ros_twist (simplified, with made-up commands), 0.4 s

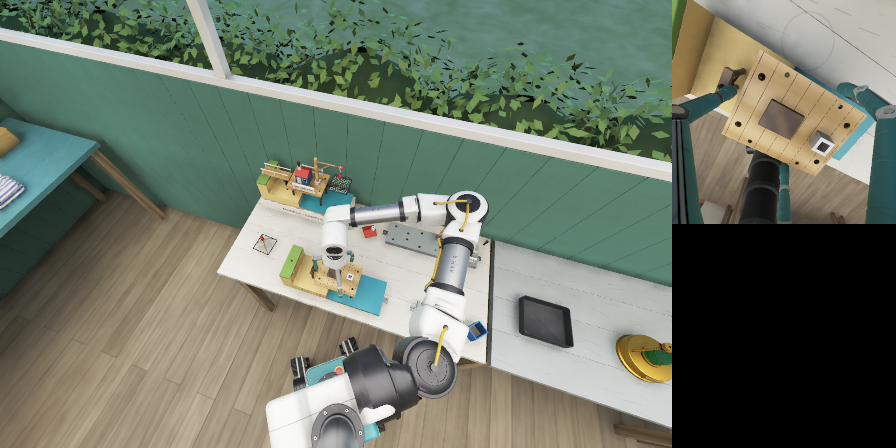R 392 -133 129, 0 0 -100, -60 -80 0, 151, tips 0 -76 200, 73 43 200, -73 43 200. Base. Camera 57 -29 1100, 48 -16 -86, -31 -95 0

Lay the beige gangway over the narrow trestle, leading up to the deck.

twist: {linear: {x: -0.002, y: -0.001, z: 0.019}, angular: {x: 0.00, y: 0.00, z: 0.00}}
gripper: {position: 0.153}
thumb: {thumb_x: 0.000, thumb_y: -0.003, thumb_z: 0.000}
index: {index_x: 0.002, index_y: 0.000, index_z: -0.003}
middle: {middle_x: -0.002, middle_y: -0.002, middle_z: -0.003}
cmd_vel: {linear: {x: 0.000, y: 0.000}, angular: {z: 0.000}}
